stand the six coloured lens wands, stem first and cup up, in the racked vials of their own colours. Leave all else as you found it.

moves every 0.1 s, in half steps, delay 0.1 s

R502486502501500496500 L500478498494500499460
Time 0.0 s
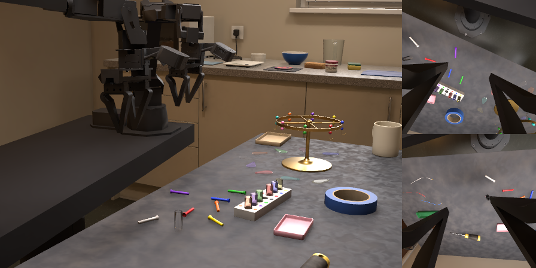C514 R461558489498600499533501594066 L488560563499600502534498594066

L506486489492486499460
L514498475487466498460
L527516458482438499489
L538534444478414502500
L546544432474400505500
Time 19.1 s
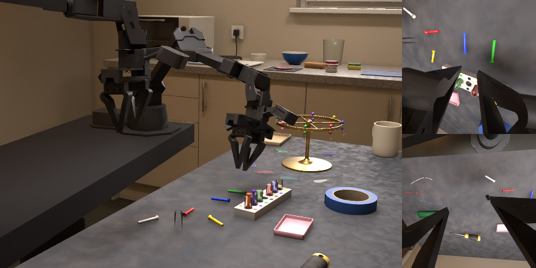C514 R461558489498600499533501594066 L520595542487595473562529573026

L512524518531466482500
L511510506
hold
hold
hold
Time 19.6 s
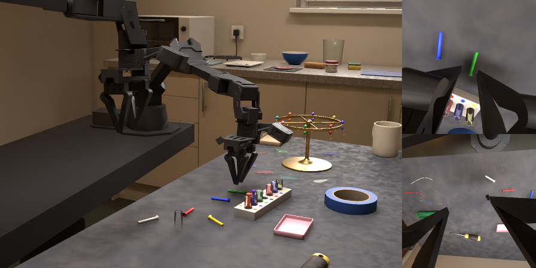C514 R461558489498600499533501594066 L520604548499600497544503590026

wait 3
L507492493495498497500
L508506497495498497494
L508518497
L508526501498500498492
L508520499
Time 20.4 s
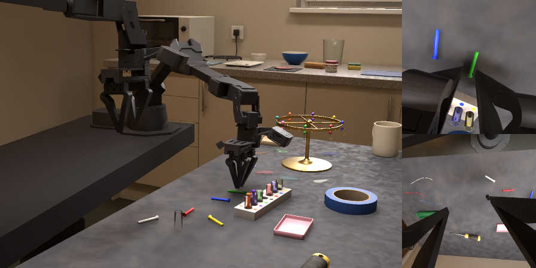C514 R461558489498600499533501594066 L521607548500600497544503590013

L508512499
L508502499
hold
L508494499498500498486
hold
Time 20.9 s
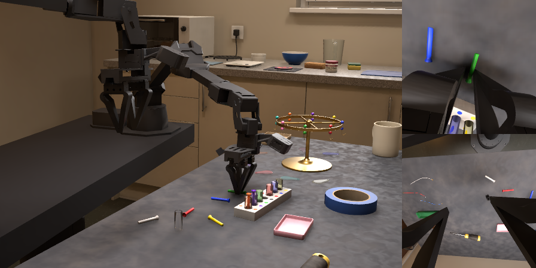C514 R461558489498600499533501594066 L521610548499600497544503590005

hold
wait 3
L504446487492498489500
L501400473487496474500
L506366454482488446500
L510340433477482419500
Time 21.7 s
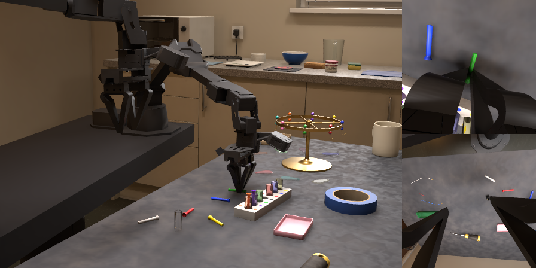C514 R461558489498600499533501594066 L522608548505600497542500591005

L511346419471482400500
L513364414465486388500
L522390410461494387500
L530412409457504390500
L531434413457516400500
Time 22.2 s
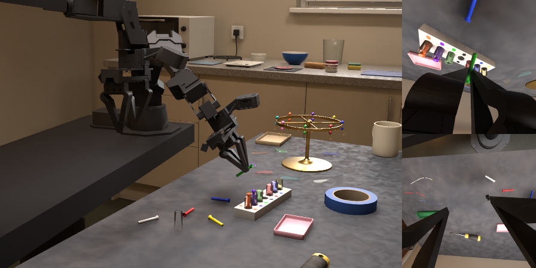C514 R461558489498600499533501594066 L525588533567573486527494596005

L524466422464524415500
L519480438474526436500
L514490453484522456500
L509492472491514475500
hold
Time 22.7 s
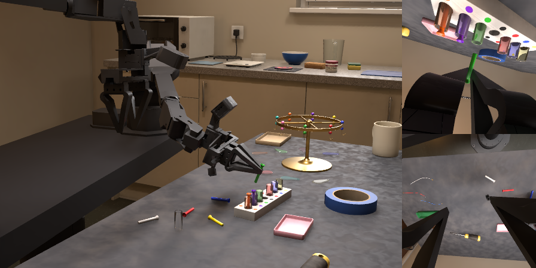C514 R461558489498600499533501594066 L529586521589530466537498593005

hold
L506480497495502497500
hold
hold
L506478499
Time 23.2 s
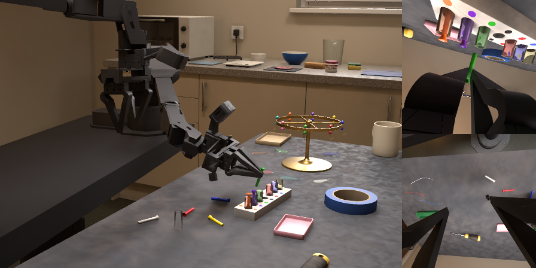C514 R461558489498600499533501594066 L529587520589528463539497592005

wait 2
L512478500495492497500
L516480501493484497500
L514482501493484497500
L508482499
L501490496495498497500
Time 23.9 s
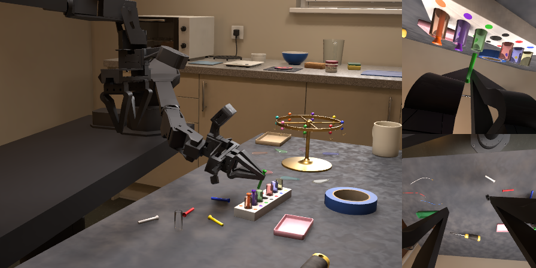C514 R461558489498600499533501594066 L531589521591527468534497594005

L499498494495502497500
L497498492495504497500
L497498492
L497494494496504499500
hold
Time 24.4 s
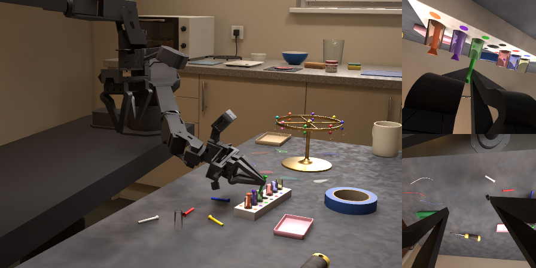C514 R461558489498600499533501594066 L531592521591527469533497594005

hold
hold
L499476496495500497513
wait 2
L499476496
hold
